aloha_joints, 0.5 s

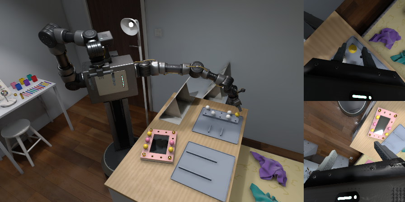R joints 163 4 -120 98 -53 69 -173, 384 -50 552, 0 0 -100, 0 100 0, 110. L joints 89 74 -125 37 -47 6 -38, 370 927 114, 11 47 -88, 98 -21 0, 45. Torso joints 726. Base. Camera 1365 -7 1100, -79 18 -59, 27 96 -6
[1.550, 1.292, -2.178, 0.642, -0.816, 0.106, -0.658, 0.41, 2.847, 0.076, -2.097, 1.711, -0.928, 1.203, -3.015, 1.00, 0.726, 0.000, 0.000, 0.000]

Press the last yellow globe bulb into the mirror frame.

[1.443, 1.259, -2.167, 0.603, -0.750, 0.150, -0.605, 0.41, 2.846, 0.073, -2.098, 1.708, -0.928, 1.204, -3.017, 1.00, 0.726, 0.000, 0.000, 0.000]
